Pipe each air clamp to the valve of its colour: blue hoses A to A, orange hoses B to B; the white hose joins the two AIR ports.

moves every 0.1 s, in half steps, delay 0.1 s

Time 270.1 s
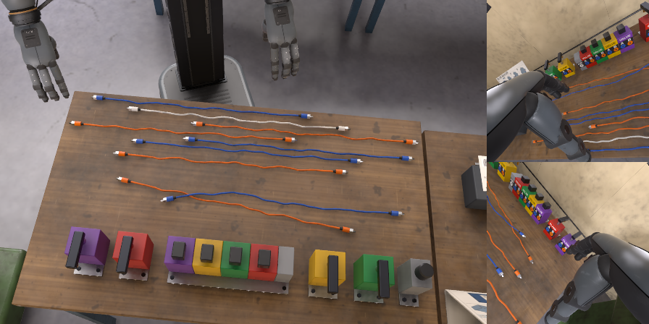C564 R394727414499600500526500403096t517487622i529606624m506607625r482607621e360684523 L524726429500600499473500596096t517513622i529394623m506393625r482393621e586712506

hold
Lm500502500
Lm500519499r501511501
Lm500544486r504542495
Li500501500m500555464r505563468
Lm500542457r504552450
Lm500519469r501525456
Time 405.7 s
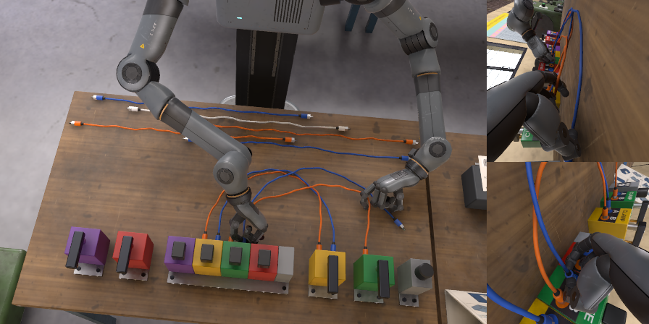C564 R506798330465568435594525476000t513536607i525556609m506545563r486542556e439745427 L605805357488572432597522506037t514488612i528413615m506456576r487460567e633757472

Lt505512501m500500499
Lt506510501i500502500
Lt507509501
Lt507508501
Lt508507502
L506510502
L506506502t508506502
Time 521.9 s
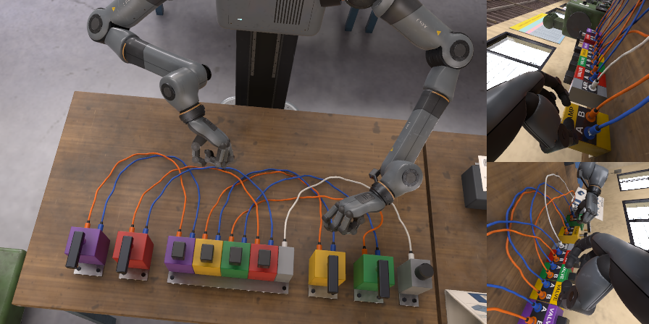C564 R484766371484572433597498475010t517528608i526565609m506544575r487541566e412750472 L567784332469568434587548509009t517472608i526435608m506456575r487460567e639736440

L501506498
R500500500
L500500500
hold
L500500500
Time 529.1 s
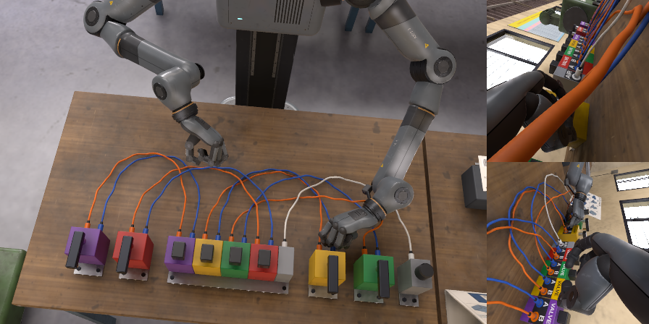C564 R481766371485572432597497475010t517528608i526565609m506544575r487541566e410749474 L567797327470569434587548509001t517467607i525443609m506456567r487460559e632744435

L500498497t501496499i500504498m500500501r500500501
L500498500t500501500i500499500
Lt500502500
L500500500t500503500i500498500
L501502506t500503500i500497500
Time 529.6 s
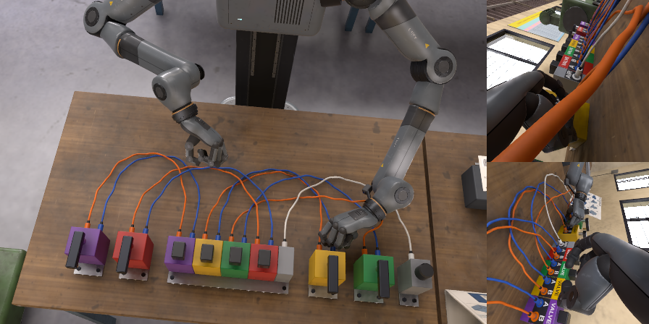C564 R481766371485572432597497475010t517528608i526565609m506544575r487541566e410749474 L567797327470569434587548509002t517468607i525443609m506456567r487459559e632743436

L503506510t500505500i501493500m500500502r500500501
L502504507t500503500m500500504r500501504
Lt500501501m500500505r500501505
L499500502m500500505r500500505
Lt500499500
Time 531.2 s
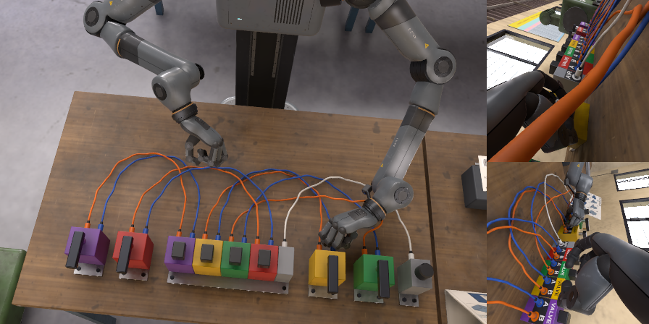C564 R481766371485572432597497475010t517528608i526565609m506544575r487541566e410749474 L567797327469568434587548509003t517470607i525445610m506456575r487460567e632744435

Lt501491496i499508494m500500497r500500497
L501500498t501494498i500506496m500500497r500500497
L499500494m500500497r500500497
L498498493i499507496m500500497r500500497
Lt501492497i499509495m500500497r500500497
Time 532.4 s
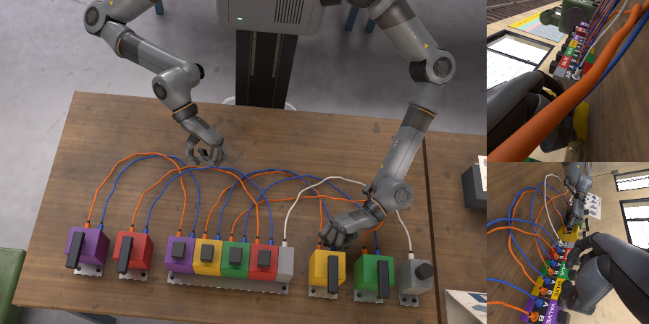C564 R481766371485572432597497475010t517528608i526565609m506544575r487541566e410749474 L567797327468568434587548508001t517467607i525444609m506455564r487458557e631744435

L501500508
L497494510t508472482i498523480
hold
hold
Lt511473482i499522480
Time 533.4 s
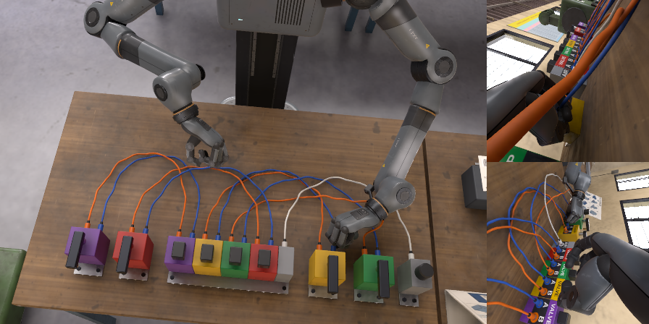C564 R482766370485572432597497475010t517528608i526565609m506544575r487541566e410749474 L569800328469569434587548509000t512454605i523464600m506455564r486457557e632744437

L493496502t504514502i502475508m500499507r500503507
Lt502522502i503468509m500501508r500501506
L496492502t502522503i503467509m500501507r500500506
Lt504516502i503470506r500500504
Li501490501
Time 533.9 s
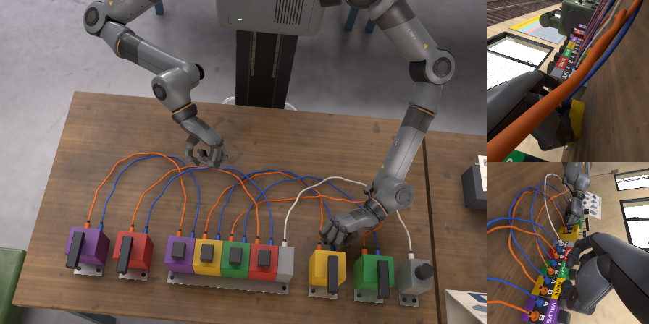C564 R481766371485572432597497475010t517528608i526565609m506544575r487541566e410749475 L568799328468568434587548507008t515470607i526436608m506456573r487459564e632744436

L503502500t502502500i500502500
L503500500i499507500
L499496502
L496494502
L494494501i500501500
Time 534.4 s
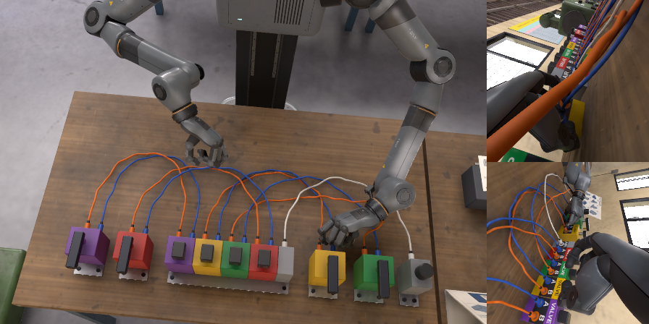C564 R481766371485572432597497475010t517528608i526565609m506544575r487541566e410749474 L568799328468568434587548507016t517476608i526430609m506456575r487460566e632744436

L494494501
L494496501
L497496500
hold
hold
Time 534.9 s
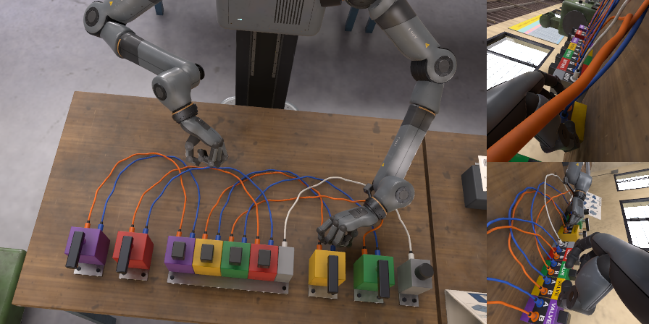C564 R481766371485572432597497475010t517528608i526565609m506544575r487541566e410749474 L567798329468568434587548507015t517476608i526431609m506456575r487460566e632744436

hold
L503488502
L509474507
L521450519
L534434531
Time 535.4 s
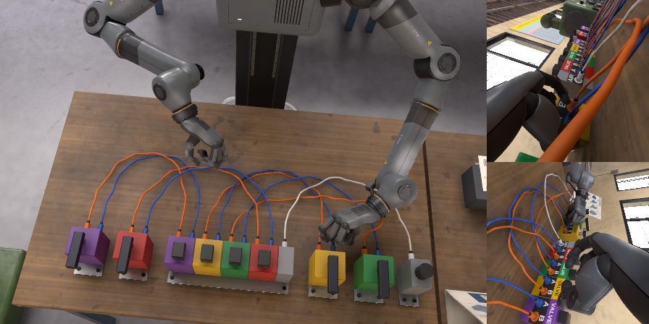C564 R481766371485572432597497475010t517528608i526565609m506544575r487541566e410749474 L569794330468568434587548507015t517476608i526431609m506456575r487460566e634742437

L547428544499500494500
L557430554499500492500
L567438560498500486500
L572446561498500483500
L577452560499500482500
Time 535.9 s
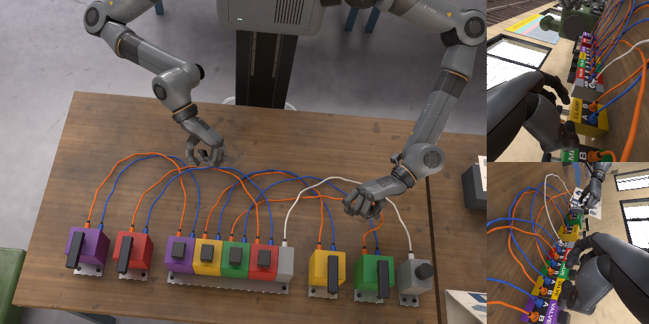C564 R481766371485572432597497475010t517528608i526565609m506544575r487541566e410749474 L584776343474570433591541508015t517476608i526431609m506456575r487460566e647725450

L576460559499498482500
L564468548498498483500e509408547
L550478536500500487500e501424531
L542482530499500489500e498448529
L538484527499500492500e500478533
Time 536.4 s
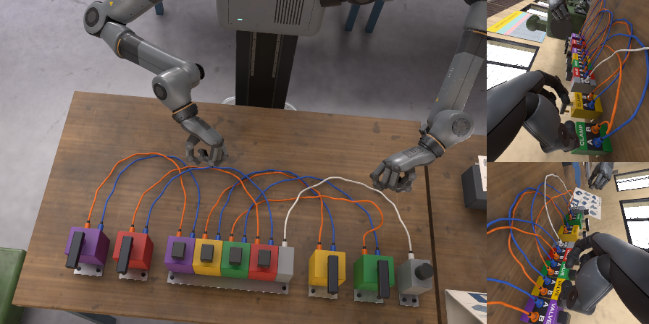C564 R481766371485572432597497475010t517528608i526565609m506544575r487541566e410749474 L601766356485572432596527508015t517476608i526431609m506456575r487460566e652701464

L534488524499500492500e501496534
L526490515
hold
L503498500
hold
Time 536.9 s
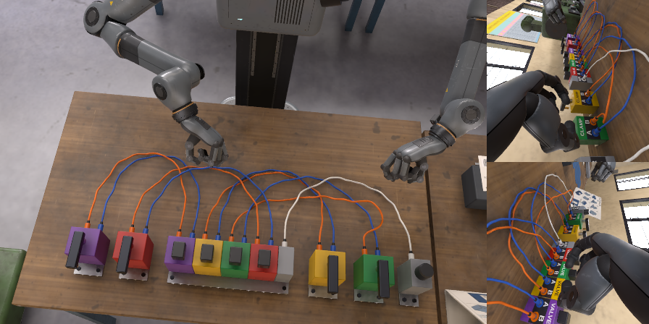C564 R481766371485572432597497475010t517528608i526565609m506544575r487541566e410749474 L608764360489572432597523508015t517476608i526431609m506456575r487460566e652698471

hold
hold
hold
hold
hold
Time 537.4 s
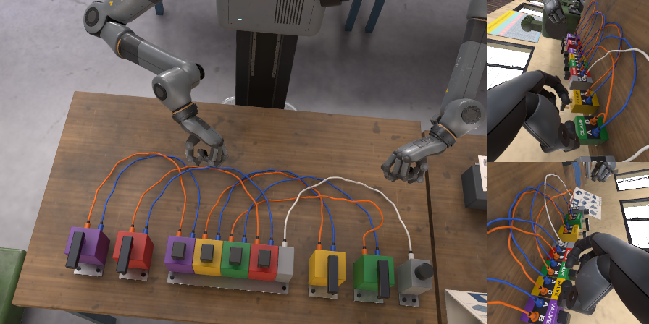C564 R481766371485572432597497475010t517528608i526565609m506544575r487541566e410749474 L608764360489572432597523508015t517476608i526431609m506456575r487460566e652698471

hold
L500500500
hold
hold
L500500500
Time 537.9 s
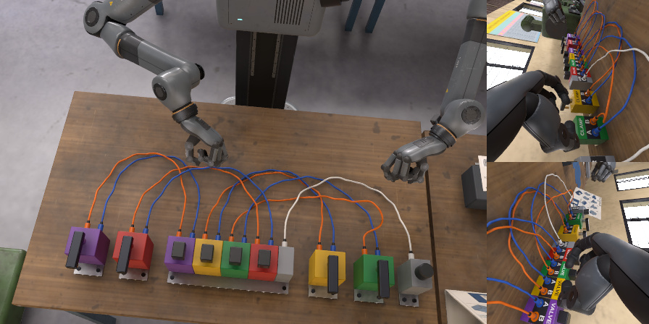C564 R481766371485572432597497475010t517528608i526565609m506544575r487541566e410749474 L608764360489572432597523508015t517476608i526431609m506456575r487460566e652698471

done
